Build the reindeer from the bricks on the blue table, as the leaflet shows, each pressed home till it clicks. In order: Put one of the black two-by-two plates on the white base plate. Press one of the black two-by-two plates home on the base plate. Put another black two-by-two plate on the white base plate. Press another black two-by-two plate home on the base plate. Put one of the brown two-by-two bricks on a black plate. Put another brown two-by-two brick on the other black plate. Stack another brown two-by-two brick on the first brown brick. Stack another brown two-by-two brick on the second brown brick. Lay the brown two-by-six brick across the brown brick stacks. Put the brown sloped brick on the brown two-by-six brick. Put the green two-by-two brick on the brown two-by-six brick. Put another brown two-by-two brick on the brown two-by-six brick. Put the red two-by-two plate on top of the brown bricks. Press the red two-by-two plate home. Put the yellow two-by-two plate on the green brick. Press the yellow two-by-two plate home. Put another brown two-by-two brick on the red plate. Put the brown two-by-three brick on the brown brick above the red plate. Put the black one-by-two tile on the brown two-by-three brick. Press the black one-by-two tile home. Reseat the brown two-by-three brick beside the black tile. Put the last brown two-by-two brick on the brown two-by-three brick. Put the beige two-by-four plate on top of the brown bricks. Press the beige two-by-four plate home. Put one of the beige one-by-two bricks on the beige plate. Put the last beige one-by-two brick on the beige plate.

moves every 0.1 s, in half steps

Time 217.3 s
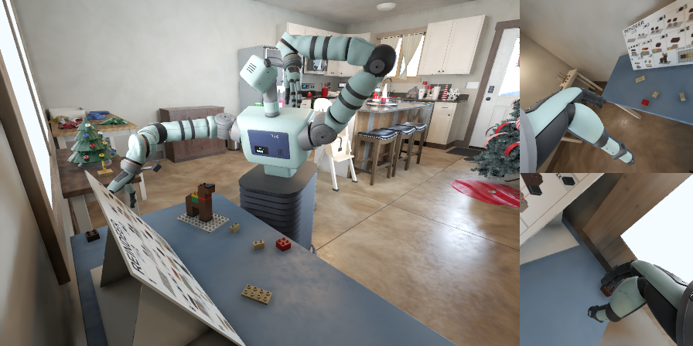C520 R391592418501600501433501426042t513512605i520566605m506567606e391550509 L525515455500600500484500599080t513510603i518411604m503410605e589484451

R417534466498508502500
R421534469498508502500
R435532475498508502500
R457528482
R476516491498502502500
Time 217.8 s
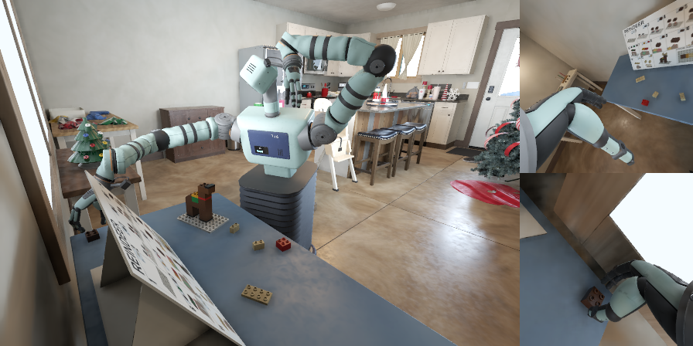C520 R372602410500600500428501430042t513512605i520566605m506567606e395556502 L525515455500600500484500599080t513510603i518411604m503410605e589484451

hold
R502496500
hold
hold
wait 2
R504496500
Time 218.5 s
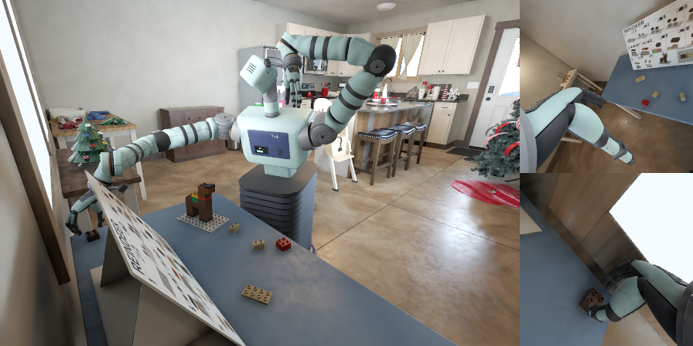C520 R371603410500600500428500431042t513512605i520566605m506567606e395557501 L525515455500600500484500599080t513510603i518411604m503410605e589484451

hold
hold
R500500506
R496506510
R498516508
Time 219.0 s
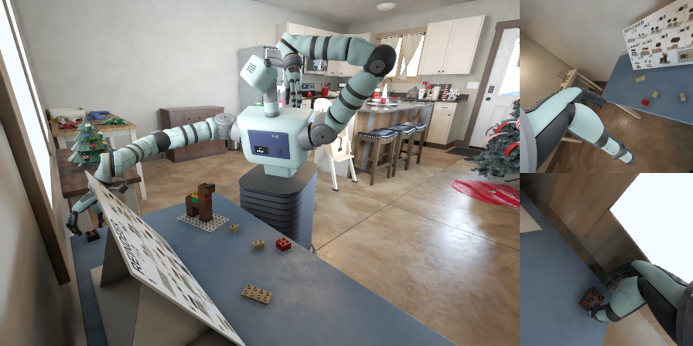C520 R371604410500600500428500431042t513512605i520566605m506567606e395557502 L525515455500600500484500599080t513510603i518411604m503410605e589484451

R500524504t500501500i500499500m500499500
R502524502
R502518502
R502508502
hold
